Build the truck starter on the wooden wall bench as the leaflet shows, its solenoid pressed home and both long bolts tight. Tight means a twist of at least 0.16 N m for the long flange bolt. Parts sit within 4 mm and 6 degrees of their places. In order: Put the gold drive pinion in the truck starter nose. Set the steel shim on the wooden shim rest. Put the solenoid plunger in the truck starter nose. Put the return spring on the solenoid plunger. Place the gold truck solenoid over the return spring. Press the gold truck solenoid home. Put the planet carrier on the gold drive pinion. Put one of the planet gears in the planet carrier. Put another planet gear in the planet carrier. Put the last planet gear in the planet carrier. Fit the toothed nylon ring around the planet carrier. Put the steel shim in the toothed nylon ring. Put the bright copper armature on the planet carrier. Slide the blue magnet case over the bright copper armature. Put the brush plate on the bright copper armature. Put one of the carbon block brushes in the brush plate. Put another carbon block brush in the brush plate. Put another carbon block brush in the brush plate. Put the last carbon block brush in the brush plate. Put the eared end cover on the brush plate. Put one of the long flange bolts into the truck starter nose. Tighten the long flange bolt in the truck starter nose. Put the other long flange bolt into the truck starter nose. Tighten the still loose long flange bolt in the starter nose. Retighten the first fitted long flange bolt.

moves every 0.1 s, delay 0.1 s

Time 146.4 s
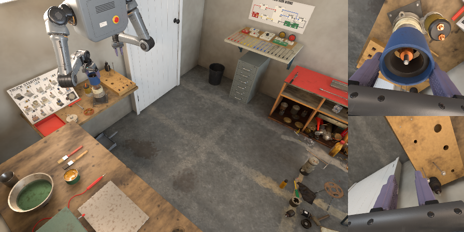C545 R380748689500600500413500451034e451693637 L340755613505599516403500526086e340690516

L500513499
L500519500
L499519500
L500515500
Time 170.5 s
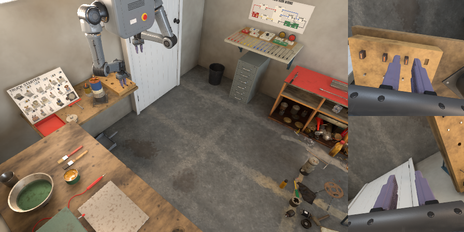C545 R424748701500600500413500451034e495693649 L389797640500600499432500427024e379701560

hold
hold
hold
L499507499500498500500
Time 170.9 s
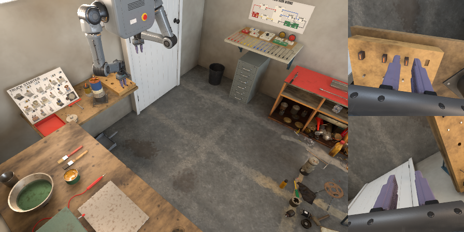C545 R424748701500600500413500451034e495693649 L389798640500600500432500427024e379701561

L498515498501497500500
L499515499501498500500
L500510500500499500500
L500505501
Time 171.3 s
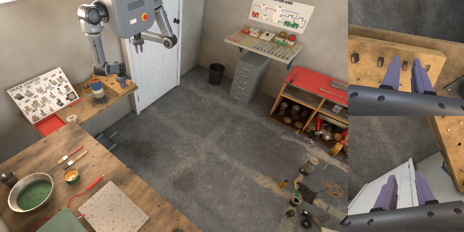C545 R424748701500600500413500451034e495693649 L389803640500600500434500425024e380702563

hold
hold
L500500500500500500476
hold
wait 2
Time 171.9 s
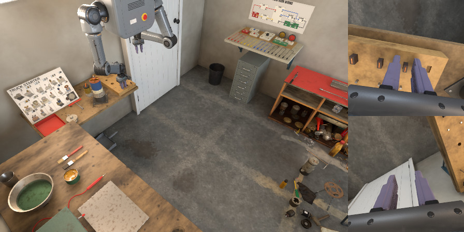C545 R424748701500600500413500451034e495693649 L389804640500600500434500425017e380702563

hold
hold
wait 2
L500495500
L500490500
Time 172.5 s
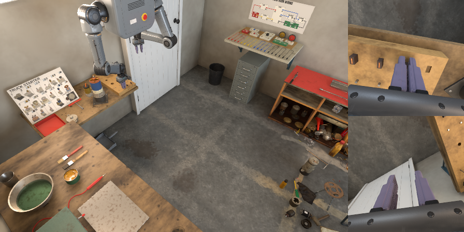C545 R424748701500600500413500451034e495693649 L389804640500600500434500425007e380702563

L500486499
L500482499
L497472498500498500500
L493463496500495500500
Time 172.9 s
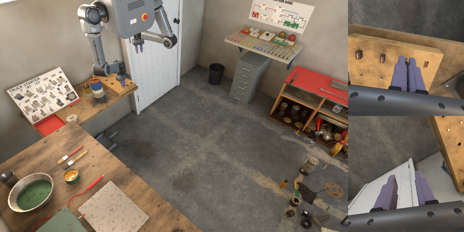C545 R424748701500600500413500451034e495693649 L389796640500600500434500425007e380701558

L485464490500490500500
L478469485500485500500
L474473483499482500500
L473475483499482500500
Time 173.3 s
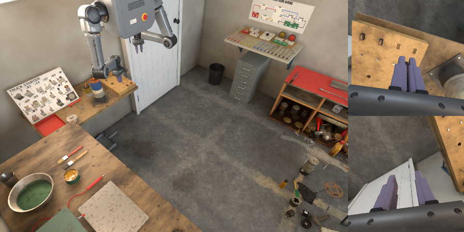C545 R424748701500600500413500451034e495693649 L381781635500600501449501414007e382699547

L473476484500482500500
L473476483500482500500
L474476483499482500500
L474476483499482501500
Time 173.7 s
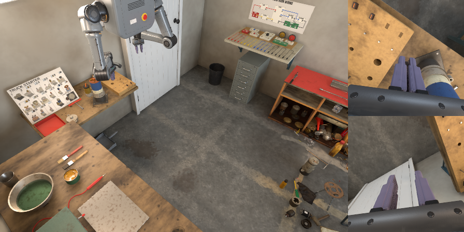C545 R424748701500600500413500451034e495693649 L369770627501600500474501403007e389696540

L474476484500482501500
L473476483500482500500
L474477483500482500500
L475477484499483500500
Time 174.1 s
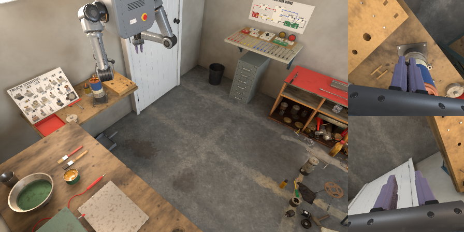C545 R424748701500600500413500451034e495693649 L358759620501600500502500400007e396694538

L477480486499485500500e509498502
L481485488500487500500e509499503
L488494492500491500500e505500502
L493502496500495501500e502501502
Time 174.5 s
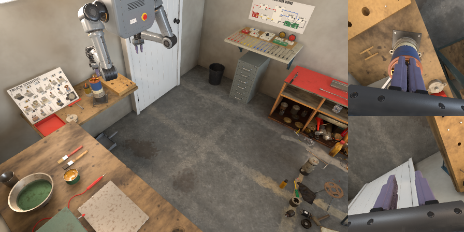C545 R424748701500600500413500451034e495693649 L349751614501600501524500403007e400694539

L496506498
L499505499
L500502500
hold
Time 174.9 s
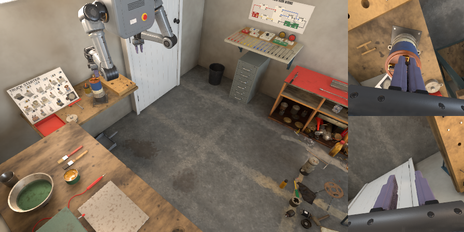C545 R424748701500600500413500451034e495693649 L347753613500600500526500404007e400694540

hold
L500504500499501500500
L500508500
L500509501
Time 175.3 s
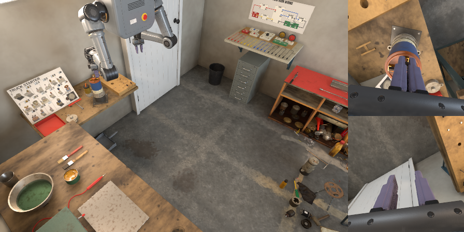C545 R424748701500600500413500451034e495693649 L347754613500600500526500403007e399694540

L500508501
L500508500
L500507499
L500504500
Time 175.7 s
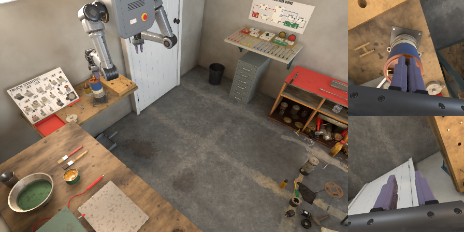C545 R424748701500600500413500451034e495693649 L347758613500600500526500403007e400694540

L500501500
hold
hold
L500501500500501500510
L500501500500501500509
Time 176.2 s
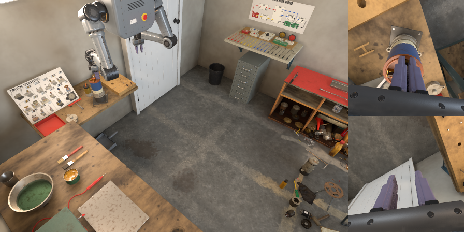C545 R424748701500600500413500451034e495693649 L347758613500600500525500403007e400694541

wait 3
L500500500
hold
hold
L500494500500500500508
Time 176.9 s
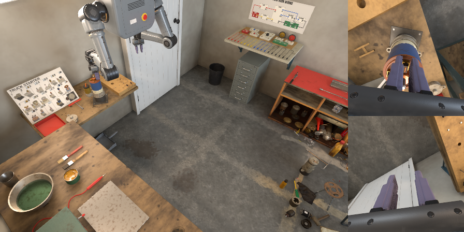C545 R424748701500600500413500451034e495693649 L347759613500600500525500403016e400694541

L500487500
L500483500
L503485502500501500500
L512498510500507500500
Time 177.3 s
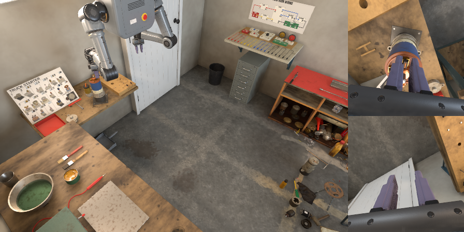C545 R424748701500600500413500451034e495693649 L347753613500600500525500403017e399694539

L521512518500513499500
L526520522500516499500
L527523523500517500500
L527524523500518500500
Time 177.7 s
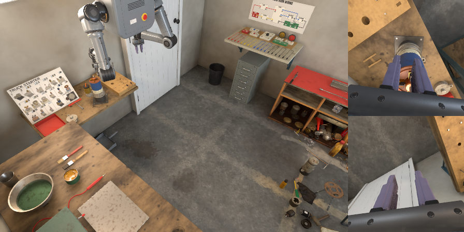C545 R424748701500600500413500451034e495693649 L357759621500600499505499400024e392695539

L528524524500518500500
L529524524500517500500
L529524524501518499500
L528524524501518499500
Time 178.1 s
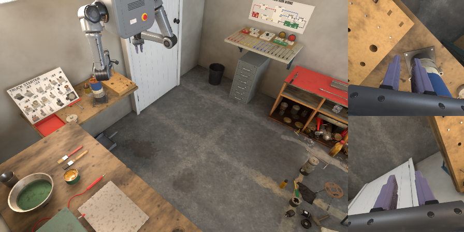C545 R424748701500600500413500451034e495693649 L369770632500600499478499402024e384698546

L529523524500517499500
L528523523500517500500
L528524523500518500500
L528524524500518499500
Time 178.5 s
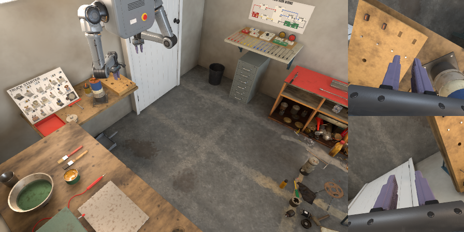C545 R424748701500600500413500451034e495693649 L380779641500600499456499410024e381700554

L527524523501517499500
L522526518501513500500
L515526512500509500500
L508520507500505499500
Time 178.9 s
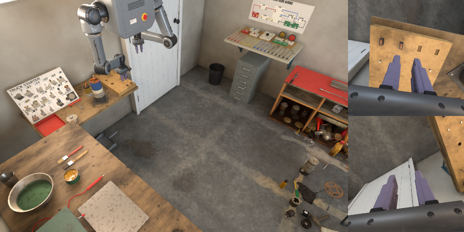C545 R424748701500600500413500451034e495693649 L391790650500600499435499424024e380702567

L503514502
L500509499
L500505500
L500502501
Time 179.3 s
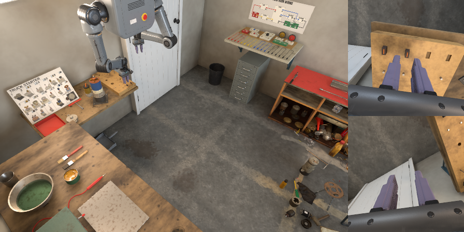C545 R424748701500600500413500451034e495693649 L393798652500600499431499427024e381702573

hold
hold
L499508498501498501500
L499515498501497501500
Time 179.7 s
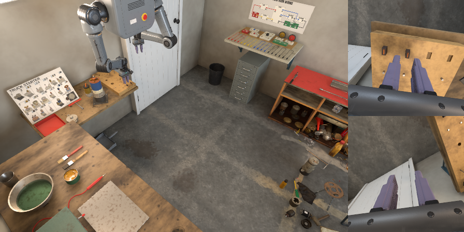C545 R424748701500600500413500451034e495693649 L393799652500600500432500426024e381702573

L499514498
L500509500500499500500
L500505500
hold
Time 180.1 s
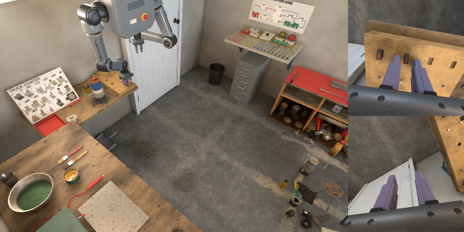C545 R424748701500600500413500451034e495693649 L393804652500600500434499425024e381702575

L500500500
L500500500500500500476
hold
hold
hold
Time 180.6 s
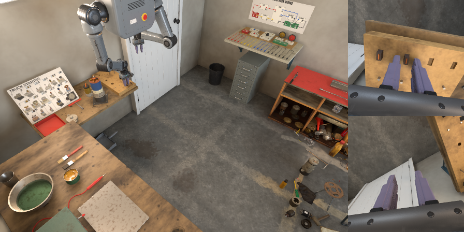C545 R424748701500600500413500451034e495693649 L393804652499600500434499425020e381702575

hold
hold
hold
hold
L500495500
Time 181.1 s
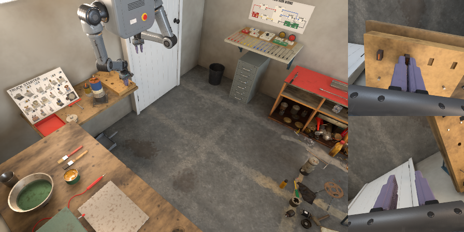C545 R424748701500600500413500451034e495693649 L393804652500600500434500425007e381702575

L500490500
L500486500
L500481500
L499470500
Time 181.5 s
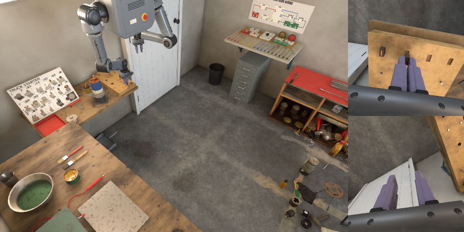C545 R424748701500600500413500451034e495693649 L393798652500600500434500425007e381702572

L497461498500499500500
L489457492500494500500
L479459485500490500500
L470465478500486500500
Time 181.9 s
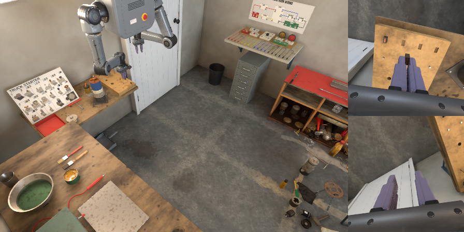C545 R424748701500600500413500451034e495693649 L388780648500600500440500420007e380701561

L464472475499484500500
L461475474499482500500
L461475474500482500500
L462475473500482501500
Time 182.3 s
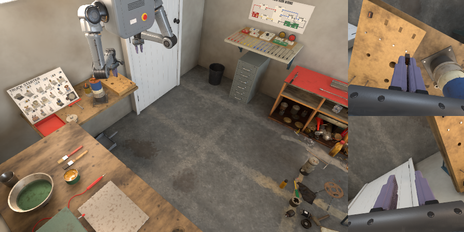C545 R424748701500600500413500451034e495693649 L372767637500600500463501407007e384699548

L462475473499483501500
L461475474499483500500
L462475475500482500500e521495493
L463475474500482501500e519496497
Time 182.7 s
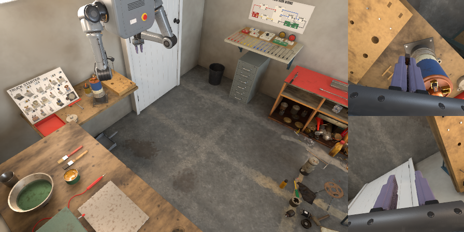C545 R424748701500600500413500451034e495693649 L355756625500600500489500401007e392696542

L462475474500483501500e515498502
L461476474500483500500e512500508
L463480475499483500500e507502511
L469497479499486500500
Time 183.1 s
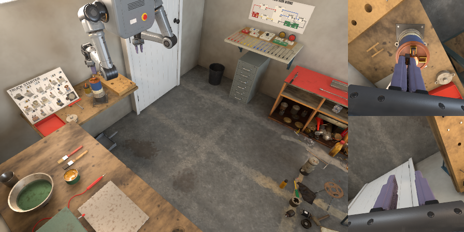C545 R424748701500600500413500451034e495693649 L341747615500600501512501401007e398696544

L477513485500489501500
L488517493500494501500
L496515498
L499510500
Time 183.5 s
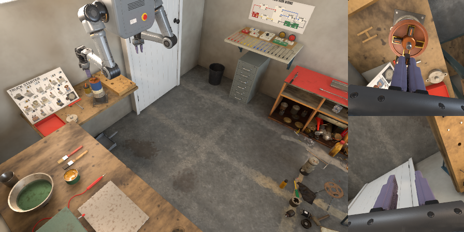C545 R424748701500600500413500451034e495693649 L332752609499600500525500403007e400697549

L500506500
L500503500
hold
hold
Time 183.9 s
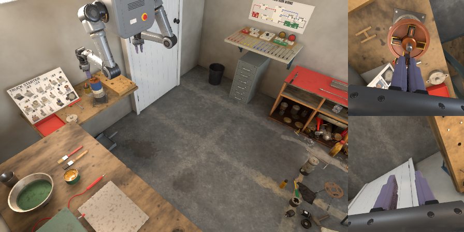C545 R424748701500600500413500451034e495693649 L332753609499600500525500403007e400697549

L500504500
L500508500500500499500
L500509500
L501508501
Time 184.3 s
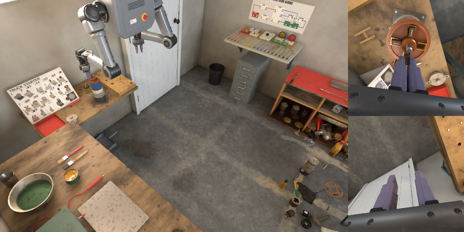C545 R424748701500600500413500451034e495693649 L332756609500600500525500403007e401697550

L500508500
L500507500
L500504500
hold
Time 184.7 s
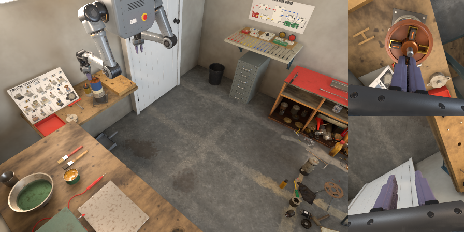C545 R424748701500600500413500451034e495693649 L332759609500600500525500403007e401697551

hold
L500500500500500500510
L500500500500500500509
hold
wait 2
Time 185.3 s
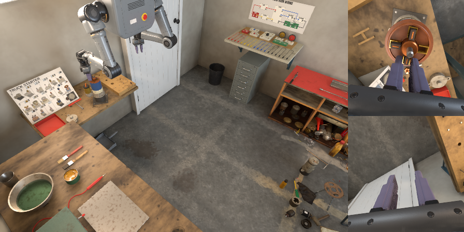C545 R424748701500600500413500451034e495693649 L332759609500600500525500403016e401697551

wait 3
L500494500500500500508
L500487500
L500482500
L500478500
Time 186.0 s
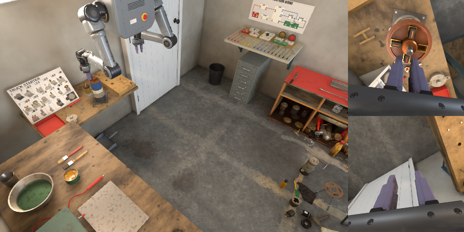C545 R424748701500600500413500451034e495693649 L332756609500600500525500403016e401697551

L501468501
L505463503500502500500
L517480511500507500500
L531503520499512500500
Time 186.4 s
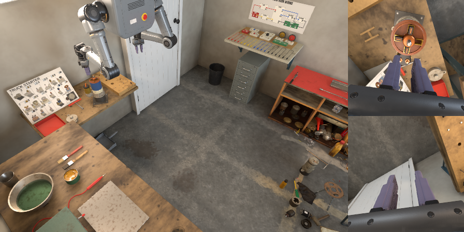C545 R423748701500600500413500451034e495693649 L334742610500600500522500403024e398696546

L537519525500514500500
L536527525500515499500
L536531524500515499500
L535531524501514500500
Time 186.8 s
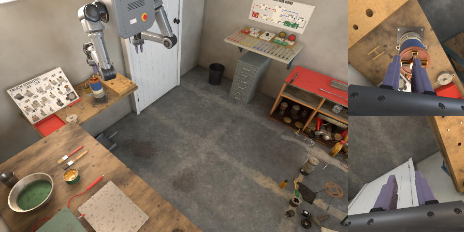C545 R424748701500600500413500451034e495693649 L348749619500600499504499400024e394696543

L536531524501514500500
L536530525500514500500
L536530525500514499500
L535531524501514499500
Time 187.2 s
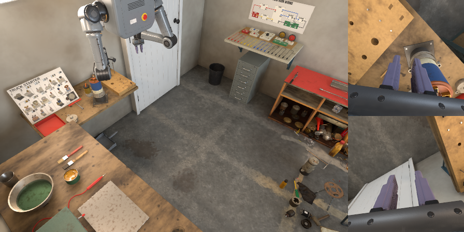C545 R424748701500600500413500451034e495693649 L364762630499600499482499402024e386697544

L536530525501514499500
L536530524500514500500
L536530525500514500500
L535530524501514499500
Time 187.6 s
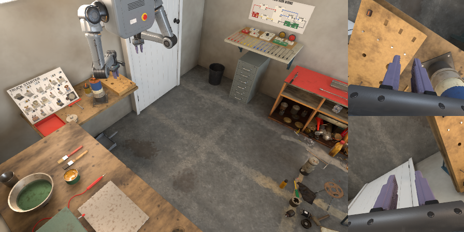C545 R424748701500600500413500451034e495693649 L379776641500600499462499408024e381700553

L536529524501514499500
L535529523500514500500
L531526521500512500500
L526521518500510499500
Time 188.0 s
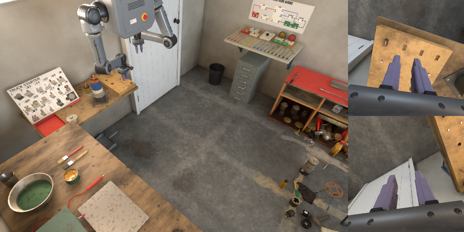C545 R424748701500600500413500451034e495693649 L395790651500600499443499418024e381702569

L519515512500508499500
L511509507501505500500
L506505504
L504503502500501500500
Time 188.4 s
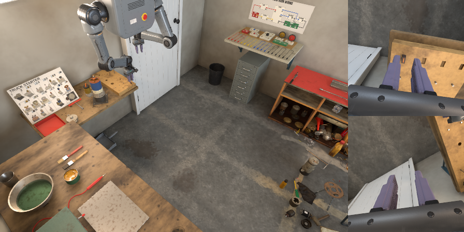C545 R424748701500600500413500451034e495693649 L404797657500600499433499426024e384701580

L502501502
hold
hold
L500500500
